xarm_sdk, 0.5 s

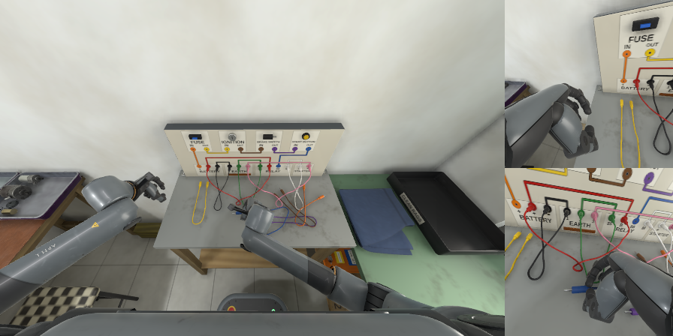R 455 39 32, 0 43 -90, 93 -34 -16, 0, tips 16 38 107, 25 54 109, 6 45 63, -14 43 56. L 469 330 167, 13 -36 -92, -81 -57 11, 10, tips 17 -28 108, 26 -65 109, 6 -44 75, -13 -40 67. Base. Head 0 49. Camera 128 0 699, 66 0 -75, 0 -100 0
right.set_servo_cartesian([455.4, 38.7, 31.8, -170.2, -23.5, 66.1])
right.set_gripper_position(0)
right.move_thumb(16.5, 37.7, 106.7)
right.move_index(24.5, 53.7, 108.8)
right.move_middle(5.6, 45.3, 63.2)
right.move_ring(-13.6, 43.0, 55.9)
left.set_servo_cartesian([469.3, 330.2, 167.2, 173.3, -21.6, -52.5])
left.set_gripper_position(90)
left.move_thumb(17.0, -27.8, 107.6)
left.move_index(25.6, -65.0, 108.9)
left.move_middle(5.6, -43.9, 74.8)
left.move_ring(-13.1, -40.4, 66.7)
base.move(0.0, 0.0, 0.0)
head.move(0.1, 48.7)

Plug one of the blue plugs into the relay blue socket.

right.set_servo_cartesian([504.0, -16.5, 70.1, -163.0, -24.5, 30.6])
right.move_thumb(18.5, 44.7, 103.7)
right.move_index(24.5, 46.7, 104.8)
right.move_middle(5.6, 45.3, 64.2)
right.move_ring(-13.4, 42.2, 56.3)
left.set_servo_cartesian([469.3, 330.2, 167.2, 173.3, -21.6, -52.4])
left.move_thumb(16.8, -27.5, 107.7)
left.move_index(25.4, -65.1, 108.8)
left.move_middle(5.6, -44.0, 74.1)
left.move_ring(-13.2, -40.5, 67.0)
head.move(0.2, 48.7)
